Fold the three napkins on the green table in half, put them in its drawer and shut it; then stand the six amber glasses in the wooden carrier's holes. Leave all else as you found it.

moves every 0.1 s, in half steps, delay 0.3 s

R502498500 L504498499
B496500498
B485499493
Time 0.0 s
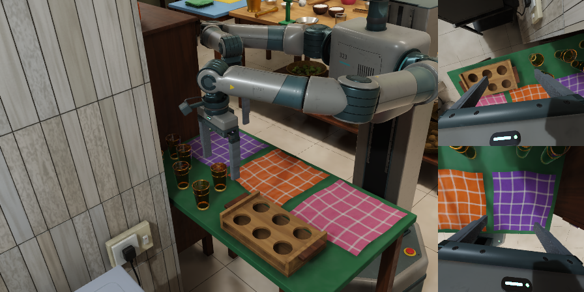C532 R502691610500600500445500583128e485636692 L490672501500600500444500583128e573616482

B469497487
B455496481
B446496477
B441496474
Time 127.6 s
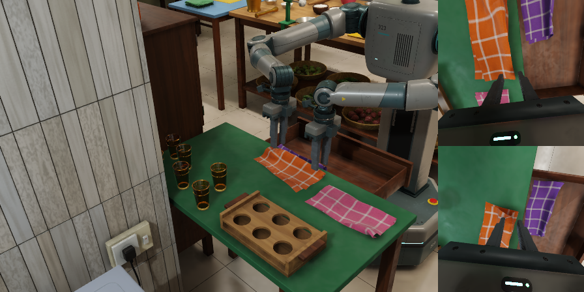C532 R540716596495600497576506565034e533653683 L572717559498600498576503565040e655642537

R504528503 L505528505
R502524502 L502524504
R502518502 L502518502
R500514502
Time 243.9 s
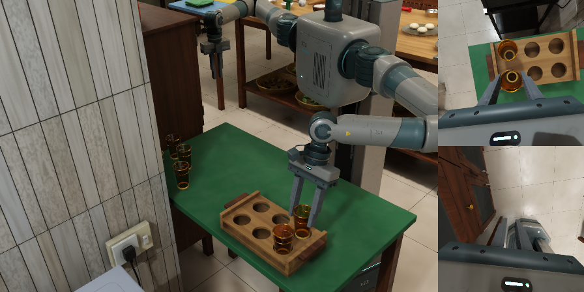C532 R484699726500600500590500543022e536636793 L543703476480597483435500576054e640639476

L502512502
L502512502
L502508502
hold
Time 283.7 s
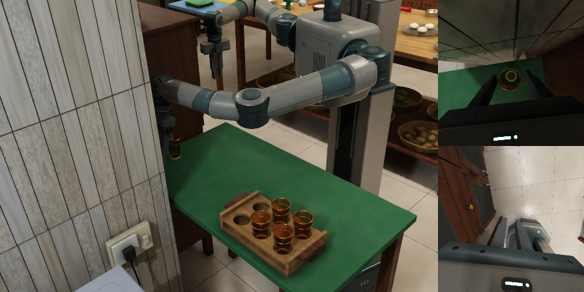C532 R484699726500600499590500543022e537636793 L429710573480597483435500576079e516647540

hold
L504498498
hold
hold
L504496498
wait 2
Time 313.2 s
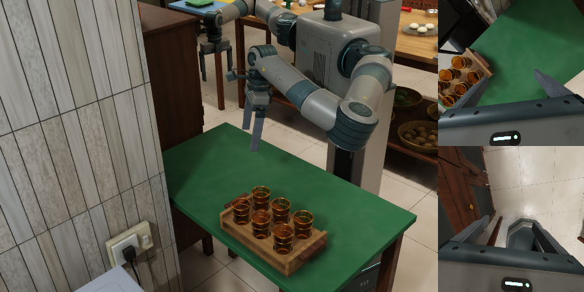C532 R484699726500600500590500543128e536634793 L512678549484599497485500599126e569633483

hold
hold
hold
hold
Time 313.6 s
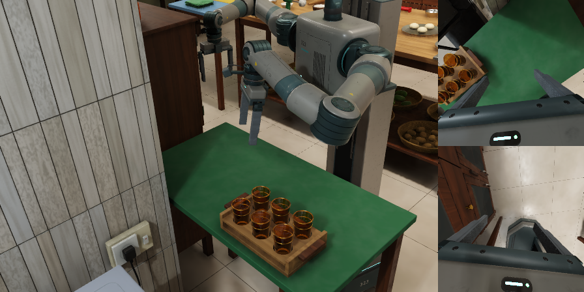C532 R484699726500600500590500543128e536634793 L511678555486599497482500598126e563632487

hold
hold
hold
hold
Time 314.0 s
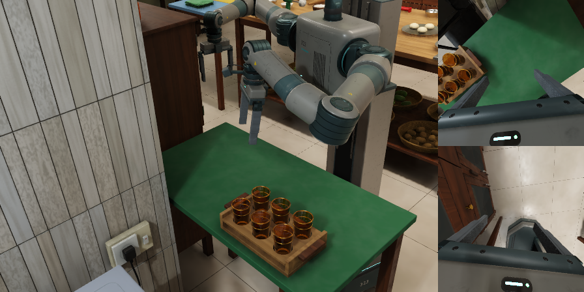C532 R484699726500600500590500543128e536634793 L511678555486599497482500598126e563632487

hold
hold
hold
hold
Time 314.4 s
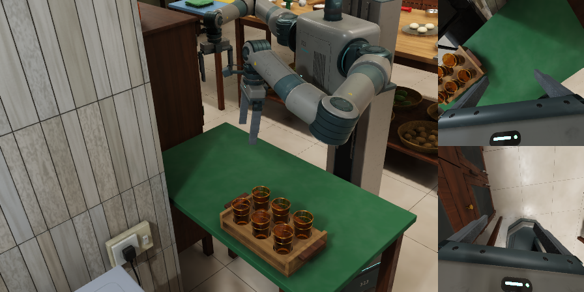C532 R484699726500600500590500543128e536634793 L511678555486599497482500598126e563632487

done
